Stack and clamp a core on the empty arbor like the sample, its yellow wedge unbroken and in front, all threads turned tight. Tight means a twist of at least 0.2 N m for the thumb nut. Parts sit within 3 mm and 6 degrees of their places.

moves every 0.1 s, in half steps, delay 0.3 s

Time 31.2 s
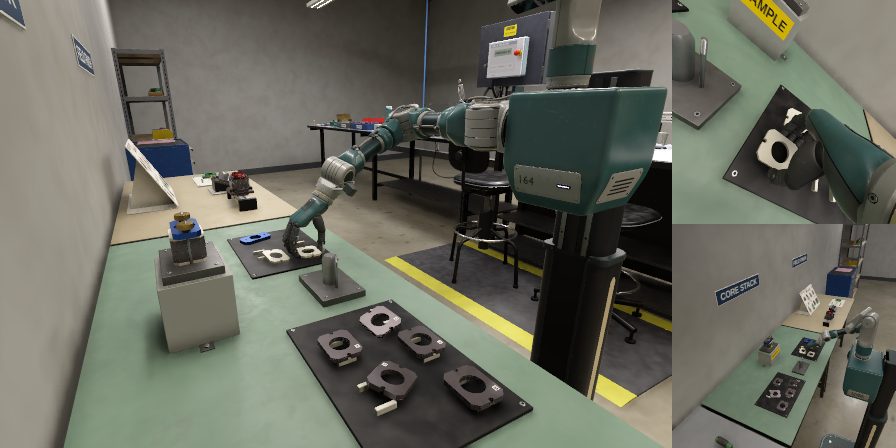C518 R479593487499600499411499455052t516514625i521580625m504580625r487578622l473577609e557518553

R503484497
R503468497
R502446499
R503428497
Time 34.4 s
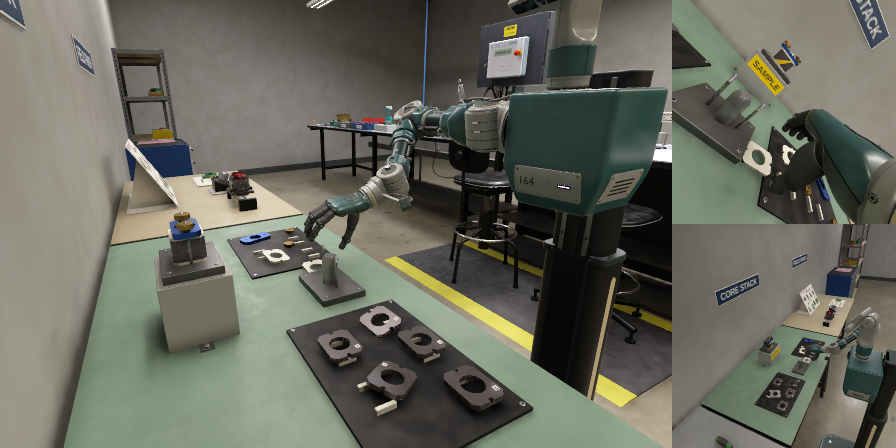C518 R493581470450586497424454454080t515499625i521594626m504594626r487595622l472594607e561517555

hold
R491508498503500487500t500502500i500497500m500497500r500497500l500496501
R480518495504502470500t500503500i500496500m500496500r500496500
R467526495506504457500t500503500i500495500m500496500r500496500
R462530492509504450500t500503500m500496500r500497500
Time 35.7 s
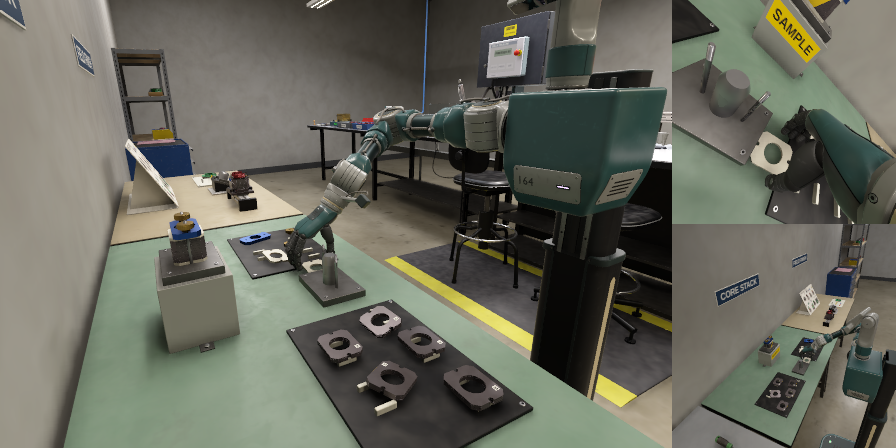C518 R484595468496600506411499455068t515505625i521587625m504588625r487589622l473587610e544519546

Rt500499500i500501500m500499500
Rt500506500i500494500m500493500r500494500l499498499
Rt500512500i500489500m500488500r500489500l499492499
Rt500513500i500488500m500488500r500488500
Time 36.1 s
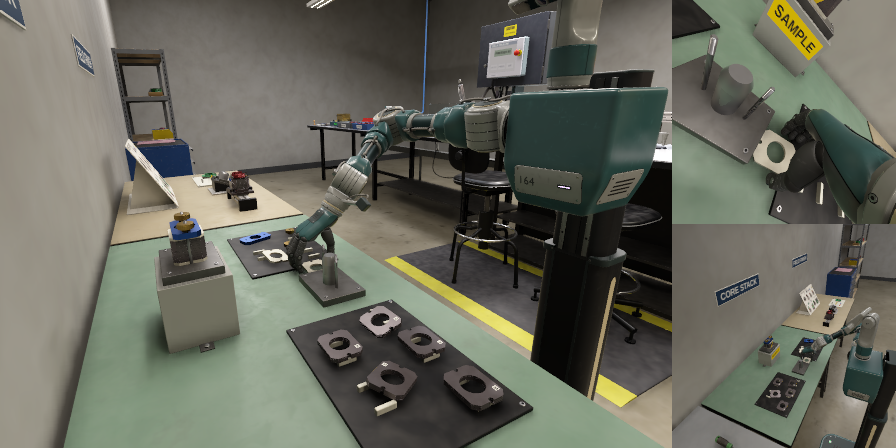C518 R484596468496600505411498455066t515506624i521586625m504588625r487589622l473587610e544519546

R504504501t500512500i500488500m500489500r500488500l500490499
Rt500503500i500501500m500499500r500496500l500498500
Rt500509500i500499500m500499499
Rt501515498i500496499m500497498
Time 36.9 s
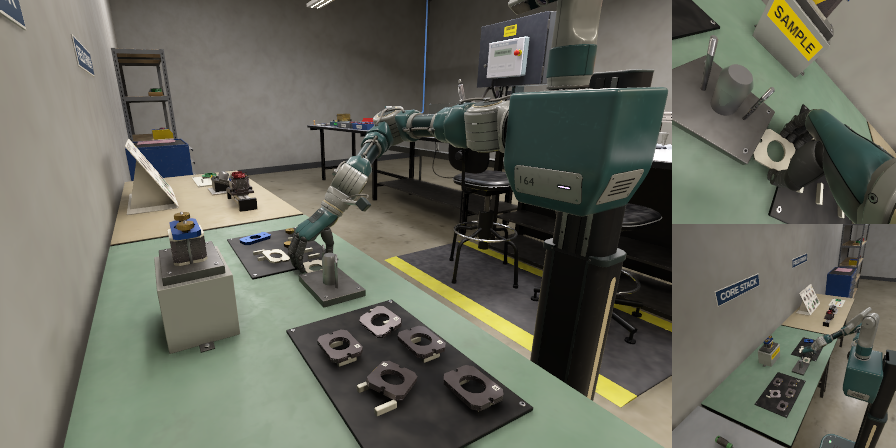C518 R484596468496600505411498455052t515514624i521581625m504580625r487576622l472578609e544519546

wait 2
R504500501
R504496501
R504490499
R504488499
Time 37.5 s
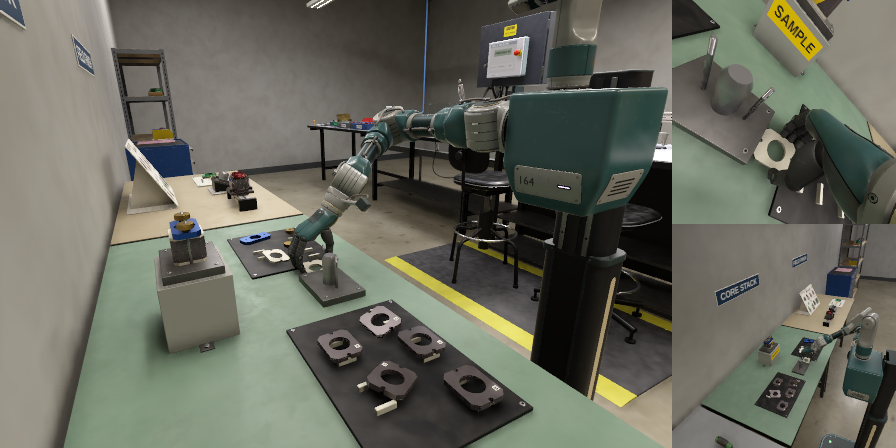C518 R484596468496600506411499455051t515513624i521580625m504579626r487574622l472576609e544519546

R504490499
hold
hold
R502498499
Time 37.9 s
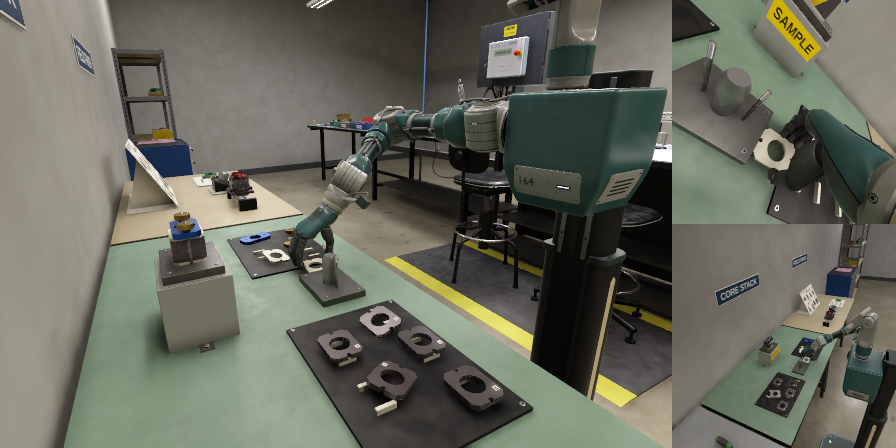C518 R485594468496600506411499455051t515513624i521580625m504579626r487573622l472576609e545519547

R502496499
R502494499
R501490498
R501488498
R502478499
R504466499
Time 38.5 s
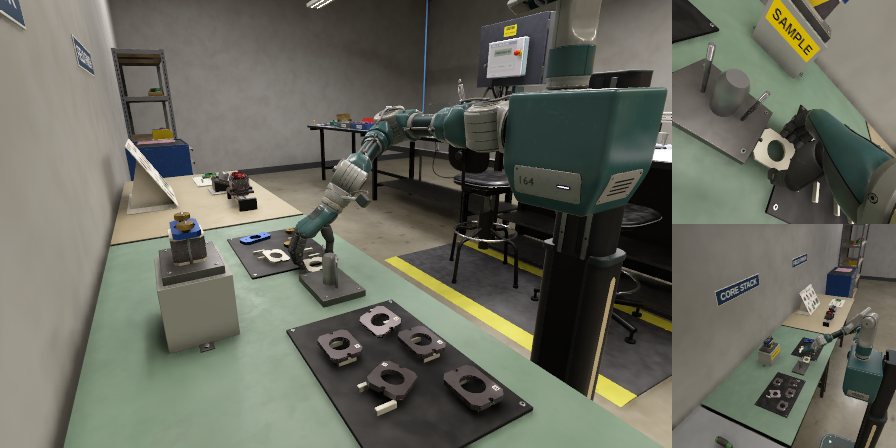C518 R484593468496600506411499455051t515513624i521580625m504579626r487573622l472576609e545519547

R503446497
R503426497498500499500
R507408481496500499500
R519400455493500498500
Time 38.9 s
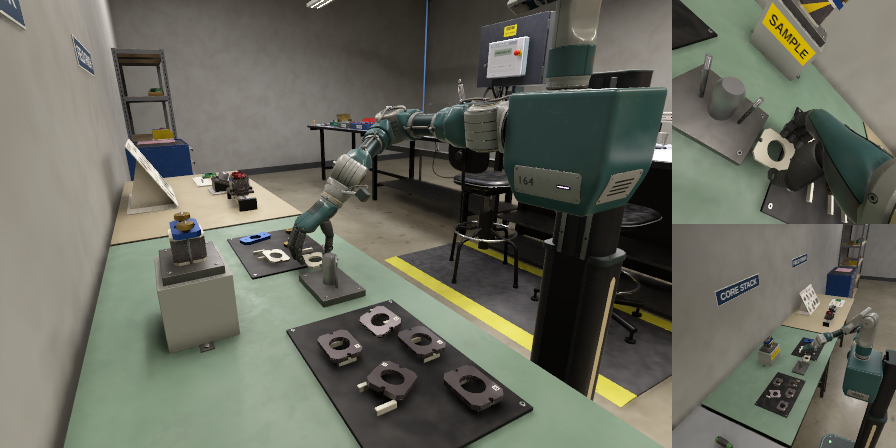C518 R485588468496600506411499455051t515513624i521580625m504579626r487573622l472576609e546518548

R532424420493498496500t499515498m501492498
R539462395490498494500
R538498400493500496500
R529512425493500498500
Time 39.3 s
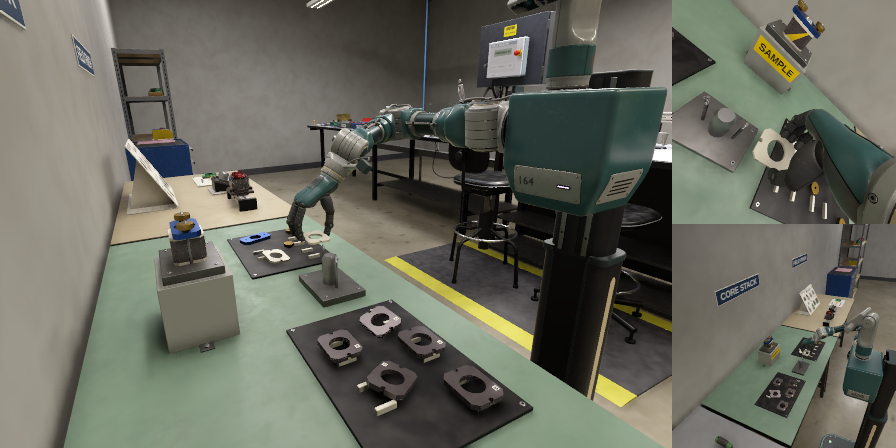C518 R487570463497600502411498455051t515513624i521580625m504579626r487573622l472576609e544517547

R520512459
R510506485
hold
R502500499
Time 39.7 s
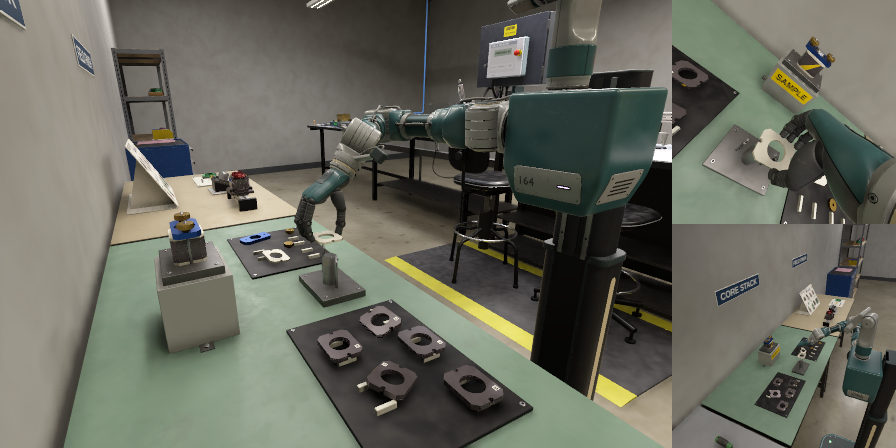C518 R493569445500600497411498454051t514513624i521579625m504579626r487573622l472576609e534519539

hold
hold
R504510499502502499500
R504520499502502501500
R503522497502502501500
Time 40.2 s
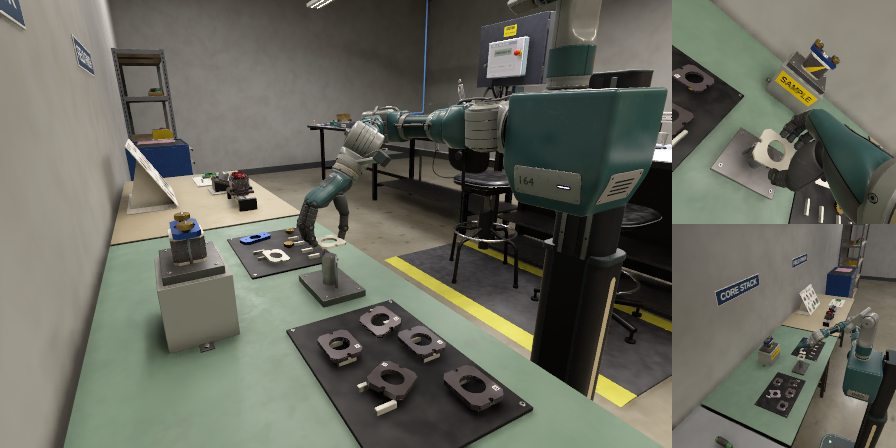C518 R494570444500600496411498454051t514513624i521579625m504579626r487573622l472576609e533519539

R501520498
R502520499
R504522499
R504522499
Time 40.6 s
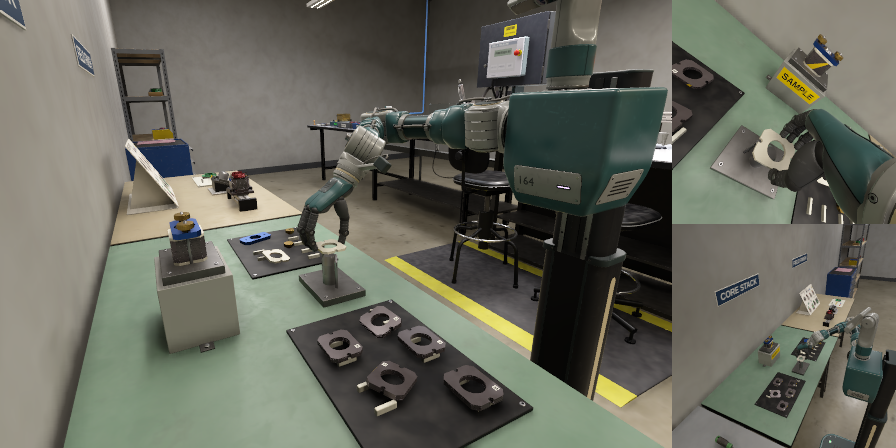C518 R494573444499600498411498455051t514513624i521579625m504579626r487573622l472576609e532520538

R504522499
R504524499t501515498
R504524499
hold
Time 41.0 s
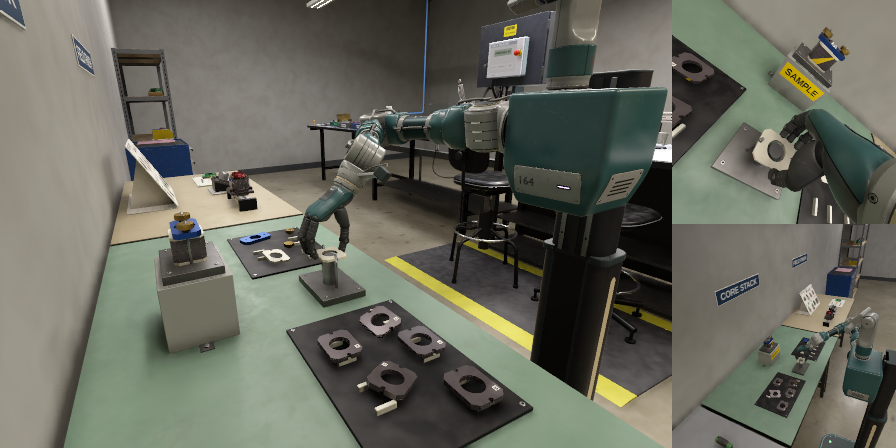C518 R494578444499600498411498455051t514513624i521579625m504579626r487573622l472576609e532521537

R504504499
hold
hold
hold
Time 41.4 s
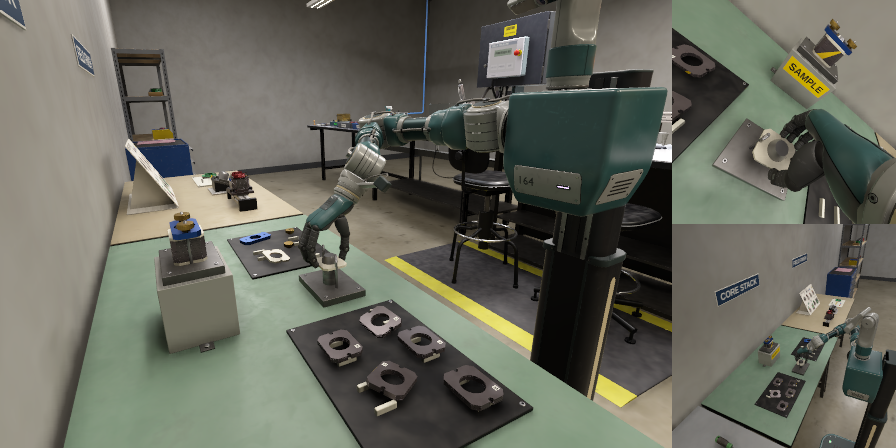C518 R494582444499600498411498455051t515513624i521579625m504579626r487573622l472576609e532522537

R502516499
R502530499r500498499
R504540499
R504536499
R504530499
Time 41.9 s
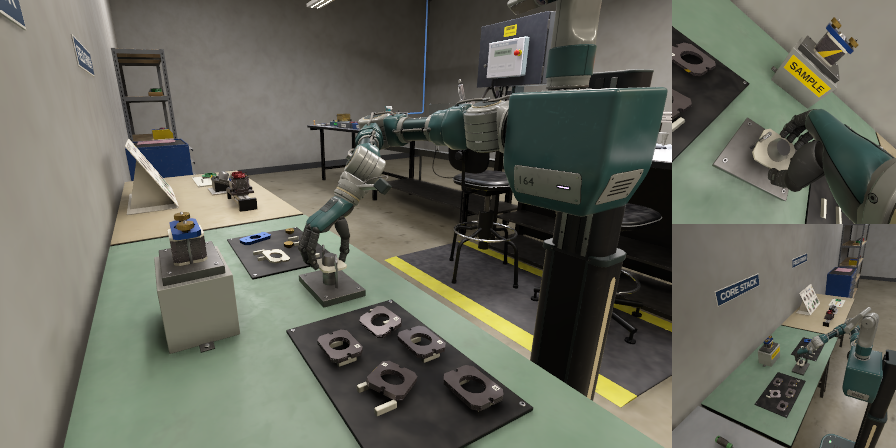C518 R494585444499600498411498455051t515513624i521579625m504579626r487573622l472576609e532523537

R504522499
R504512499
hold
hold
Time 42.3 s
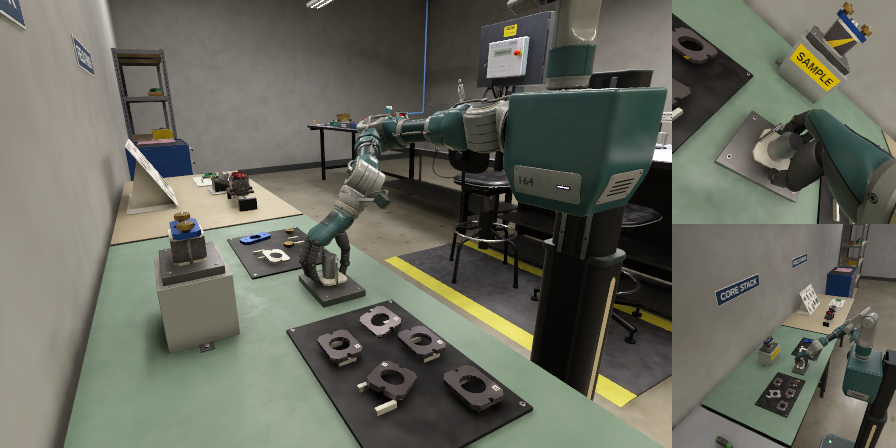C518 R494591444499600498411498455051t515513624i521579625m504579626r487572621l472576609e531525536

Rt500508500i500496500m500496499r501500500
Rt500499500i500499500m500499500r500499500
Ri500501500m500501500r500501500l500501500
Rt500498500i500502500m500502500r500502500l500502500
Rt500498500i500502500m500502500r500503500l500503500
R504496499t500497500i500503500m500503500r500503500l500504500
R502474499t500491500i500508500m500509500r500513500l500512500
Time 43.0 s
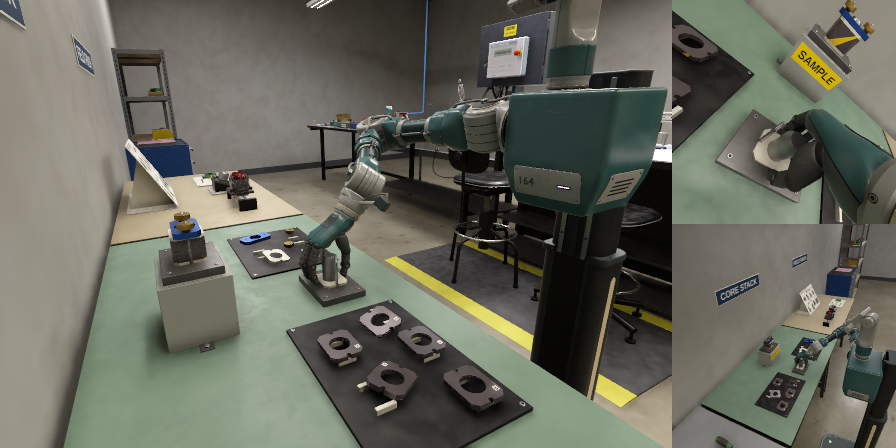C518 R494592444499600498411498455054t515511624i521581625m504581625r487573621l472576609e531525536

R500444500t500487500i500512500m500516500r500517501l500517498
R502406499t500490500m500511500r500517500
R506384492t500495500m500505500
R522392467499500502500e482472488
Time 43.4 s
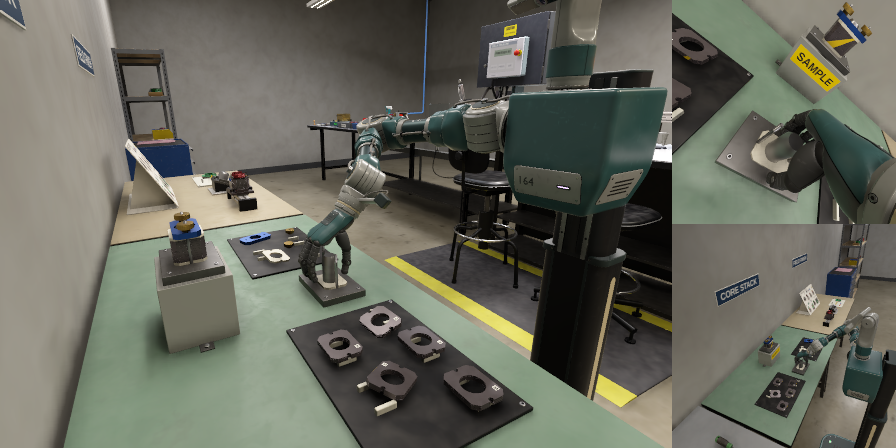C518 R494587444499600498410498455071t515504624i521589626m504590626r487585622l472589609e532523537

R543416438497500503500e460482461
R562454410495500504500t500501500e436494437
R575488396495500504500
R579510388493500504500
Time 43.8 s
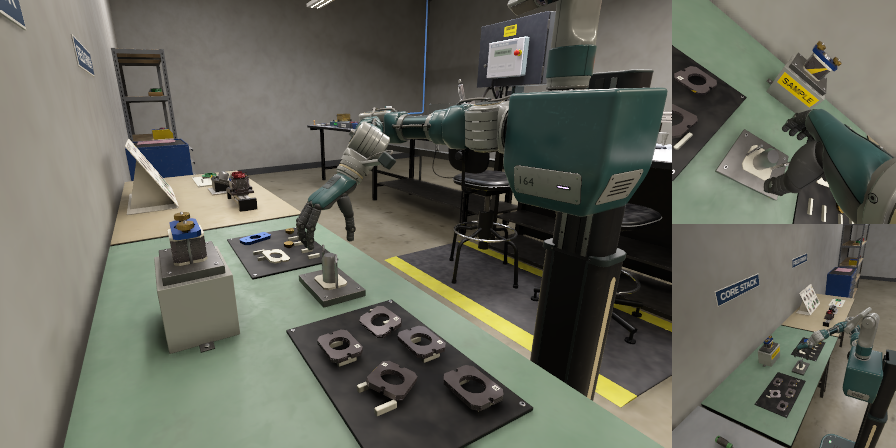C518 R498566438497600496411496456081t515499624i521594625m504595625r487595621l472595607e528519534

R579520388493500504500
R579528390493500504500e435530356
R578534395493500506500
R576538400493500506500
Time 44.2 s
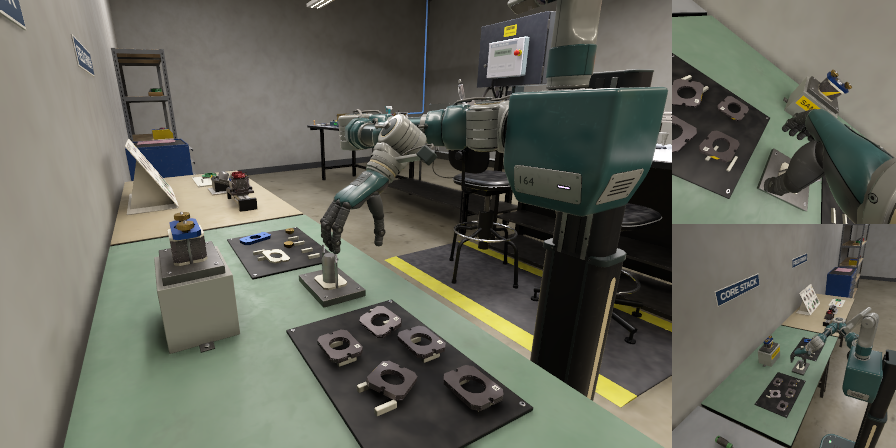C518 R513566416495599491411492456080t515500624i521594625m504595626r487595621l472595607e512522510

R570540408493498504500
R554534427495498504500e497536399
R538524450497500503500e501522431
R520512476e501510466
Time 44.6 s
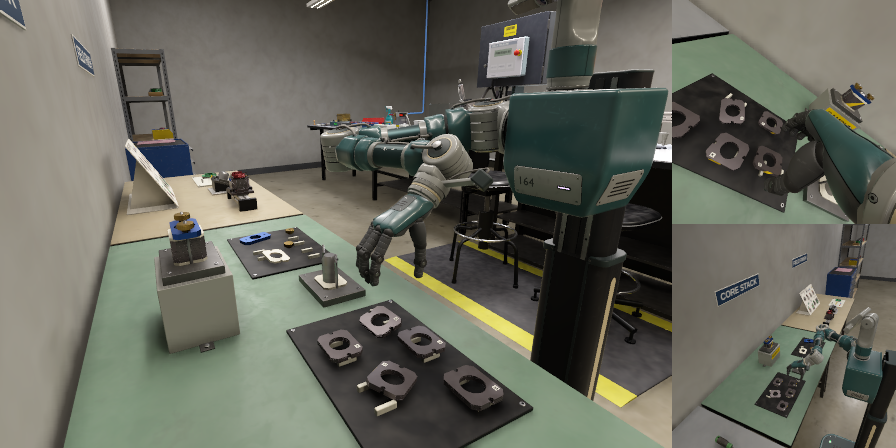C518 R528574395492599486411487456080t515500624i521594625m504595626r487595621l472595607e505531480

R508506492498500501500
hold
hold
R503522487511500495500t500503500i500497500m500498500r500496500l500499500
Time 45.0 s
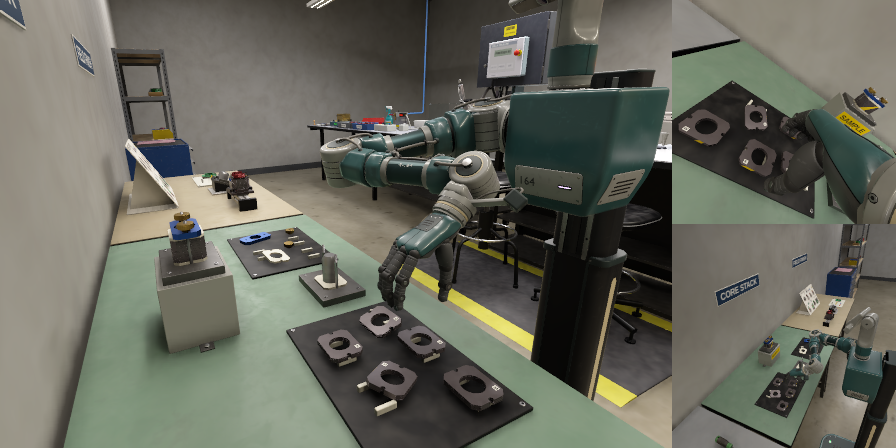C518 R533577389491598485411485457080t515500624i521594625m504595626r487595621l472595607e506534470

R501546475521502488500t500505500i500495500m500495500r500494500l500497501
R500560471523502487500t500505500i500495500l500498501
R500558477518500489500m500495500l500497501e508518475
R501550489t500505500i500497500m500499500e506514490
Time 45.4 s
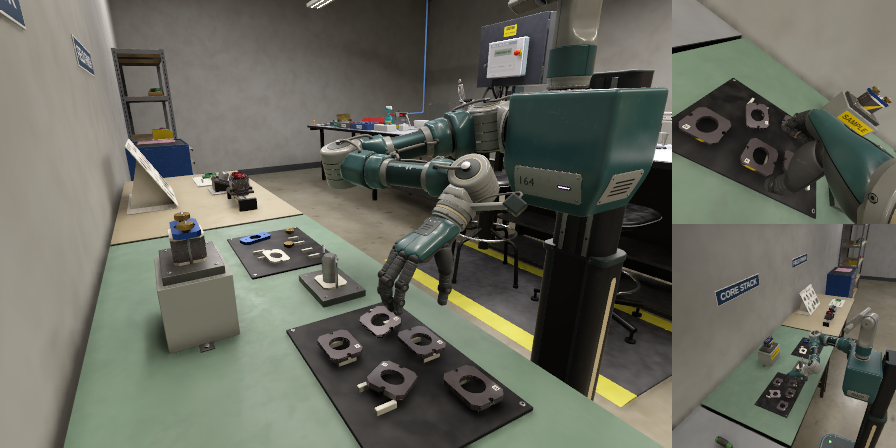C518 R533582387495599491410491456075t515502624i521592625m504593626r487592621l472594607e506536466

R503536497504500499500t500501500i500499500m500499500l500498501
R502520501
Rm500499500
R502500499
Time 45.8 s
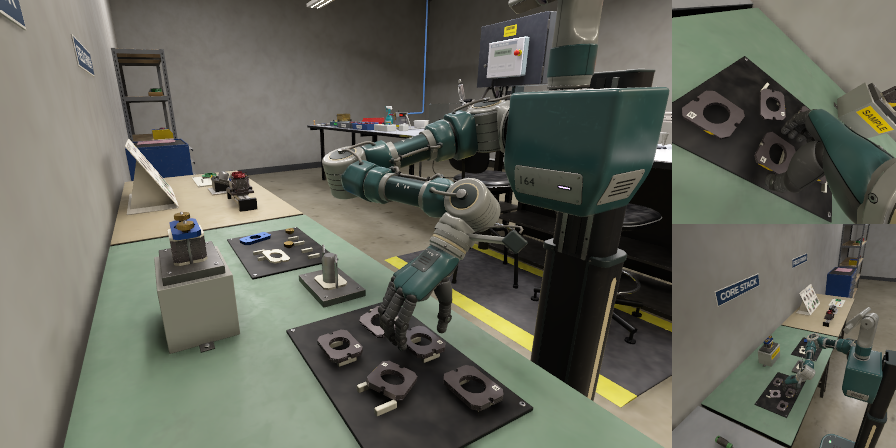C518 R533592384500600500410500456067t515507624i521588625m504589626r487589621l472591608e508539463

hold
Rt500503500i500497500m500497500r500497500l500497501
Rt500508500i500491500m500492500r500491500l500492500
Rt500512500i500488500m500488500r500487500l500489500
Rt500511500i500488500m500488500r500488500l500490499
Rt500501500i499500500r500494500l500495500
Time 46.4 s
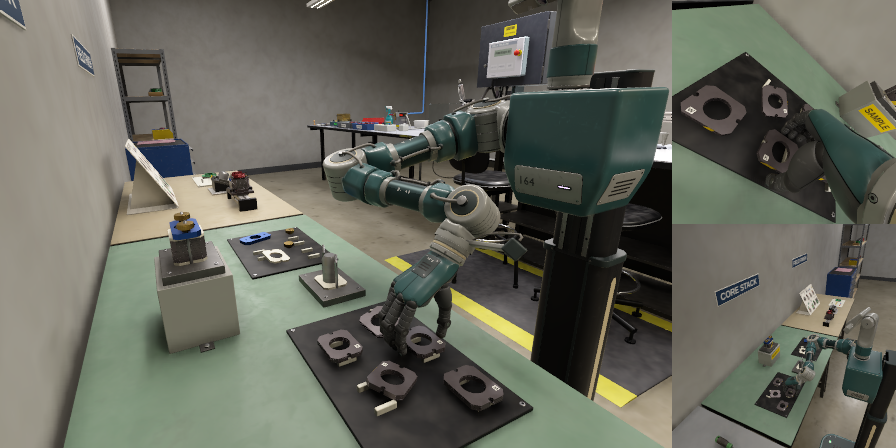C518 R533593384499600500410500456065t515507624i521587625m504587626r487587621l472589609e508540463

Rt500505499i500499499m500501499r501500500
Rt500513499i500497500m500501499r501500500
Rt500518498i500494499
Rt500515498m500498499r500499500
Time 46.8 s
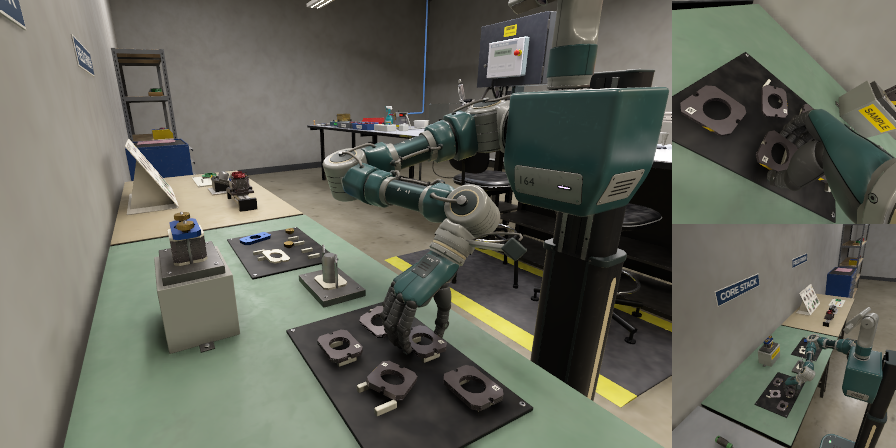C518 R533593384499600500410500456053t515510625i521579626m504578626r487577622l472578609e508540463

Rt500516498i500491499m500495499l500498500
Rt500515498i500490499m500494499
hold
hold
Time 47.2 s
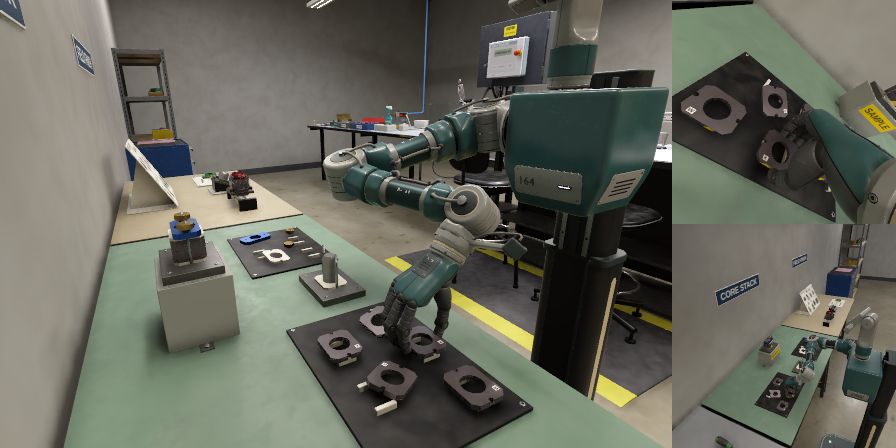C518 R533593384499600500410499456051t515514624i521580625m504580625r487579622l472576609e508540463

R504484499
R504464499
R502438499
R497418505
R481406528e485444535
R462410558e484440577
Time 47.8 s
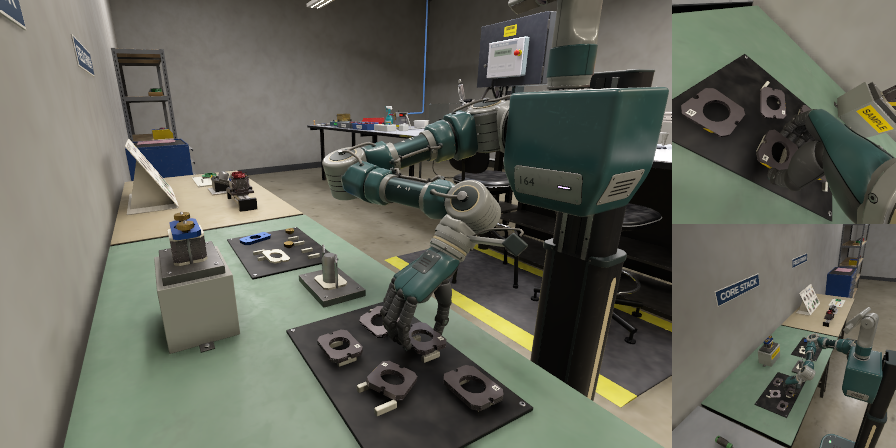C518 R533588384499600500410500456051t515514624i521580625m504580625r487579622l472576609e507537462

R446438588e492458625
R435470608499498498500e511478657
R431492615e529482669
R429498616e547486667
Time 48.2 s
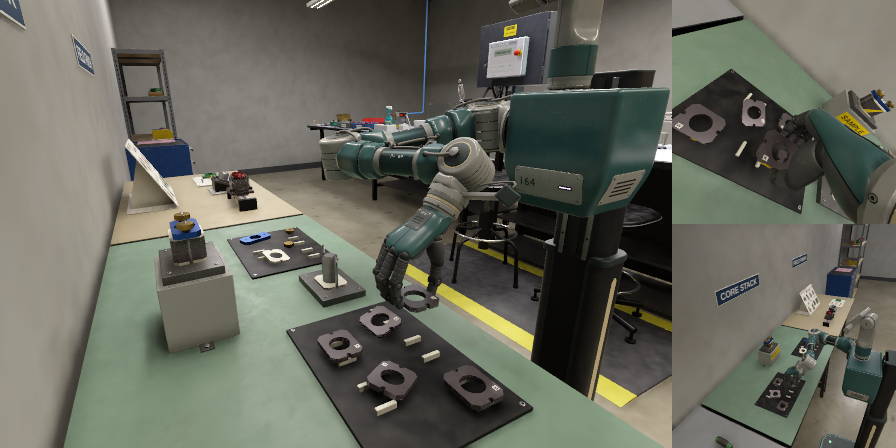C518 R527571392499600500410499456051t515514624i521580625m504580625r487579622l472576609e504527476

R430498613502500499500e562486661
R430498613e576482651
R433498610e584482630
R438500603e585486609
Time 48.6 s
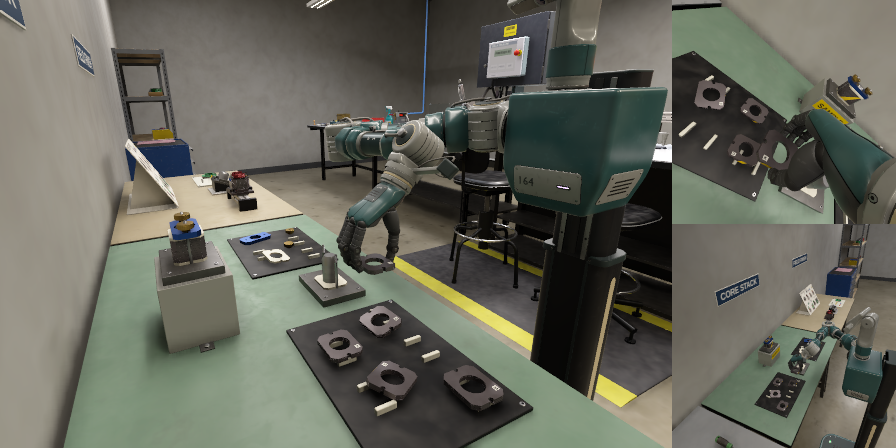C518 R512569416500600500411500455051t515514624i521580625m504580625r487579622l472576609e512524511

R452506580e568486579
R469512552
R486508523
hold
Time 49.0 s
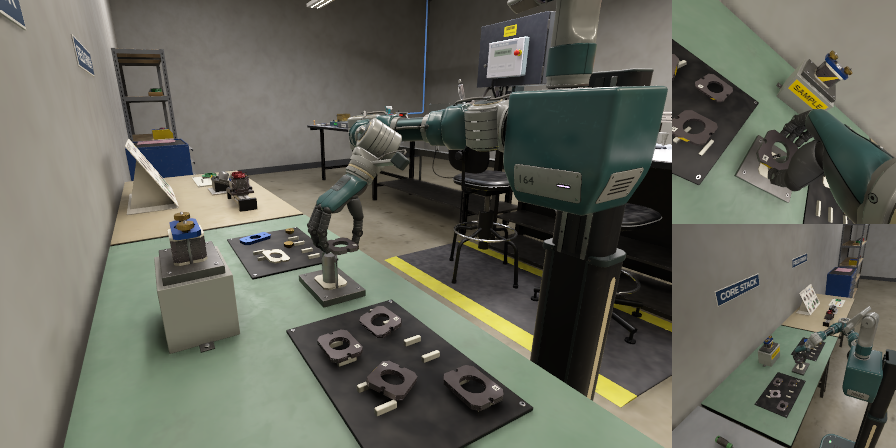C518 R498569438500600501411500455051t515514624i521580625m504580625r487579622l472576609e528520533

R502500499501498502500
R504498499
hold
hold
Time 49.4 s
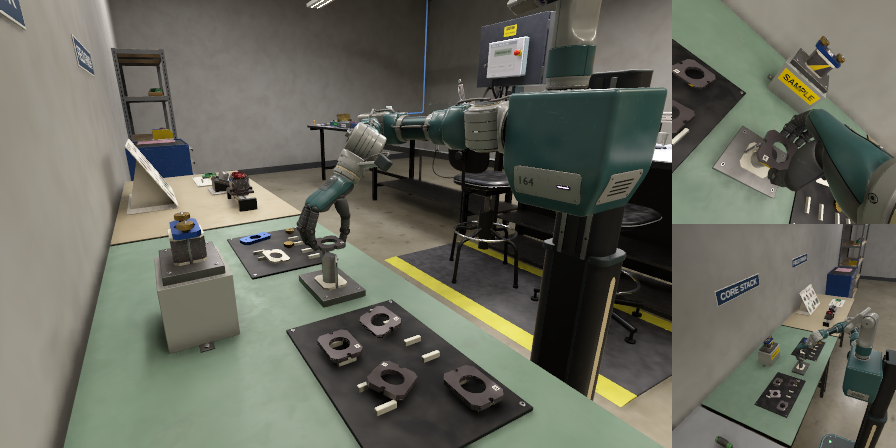C518 R495571443500600501411500455051t515514624i521580625m504580625r487579622l472576609e530520536

hold
R503506497499502498500
R503514495
R501518498501502498500
R501516498
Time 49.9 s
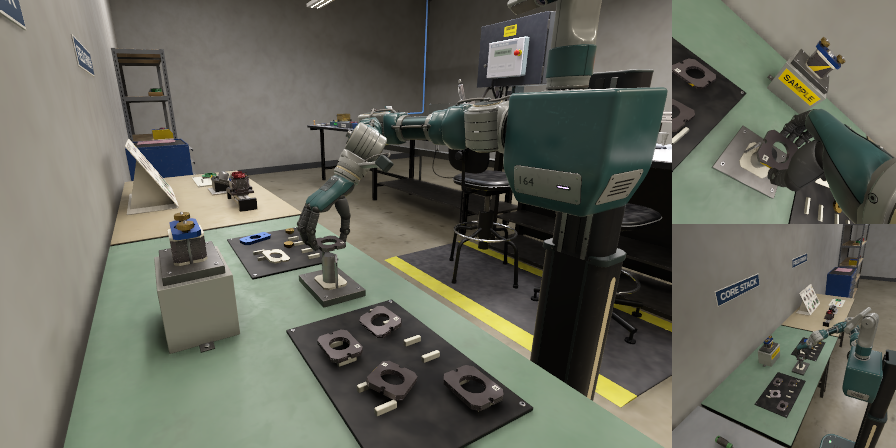C518 R495571443499600501411500454051t515514624i521580625m504580625r487579622l472576609e530520536

R504520499500500500500
R504526499
R504532499
R504540499
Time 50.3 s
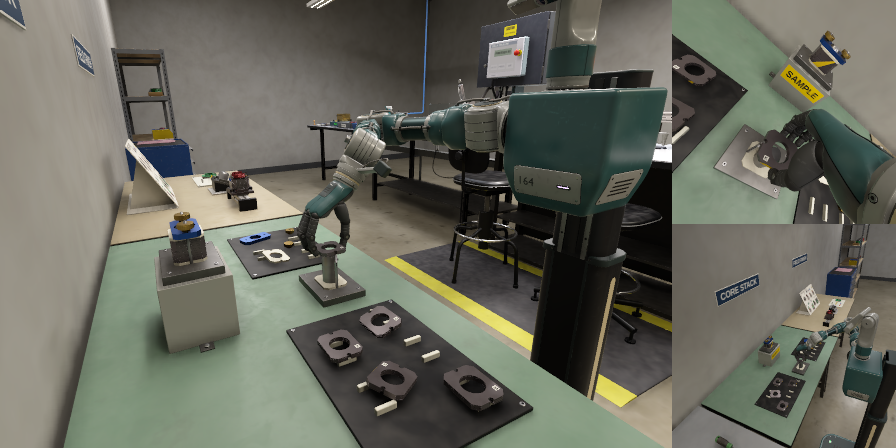C518 R495575442501600501410501455051t515513624i521579625m504580625r487579622l472576609e530522535

R504550499
R504556499
R504546499
R504530499
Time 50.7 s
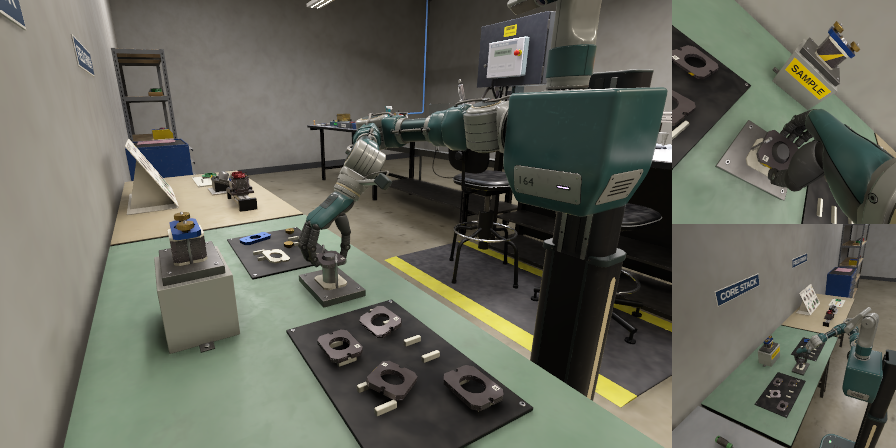C518 R495583442501600501411501455051t515513624i521579625m504580625r487579622l472576609e529524535

R504512499
hold
hold
R502500499t500511499i499493500m501497500
